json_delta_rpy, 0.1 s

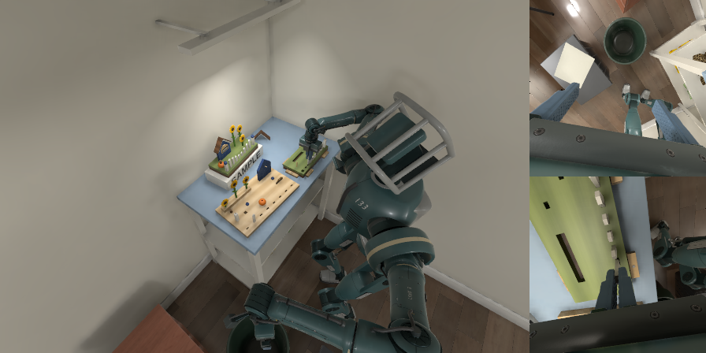R 172 -462 93, 1 1 -100, -74 67 0, 5. L 459 341 239, 0 0 -100, 0 -100 0, 110. Base. Camera 427 508 1060, 0 -66 -75, -100 7 -6

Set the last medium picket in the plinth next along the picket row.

{"right": {"position": {"x": -0.6, "y": -0.2, "z": -1.6}, "grip": 0.00}}
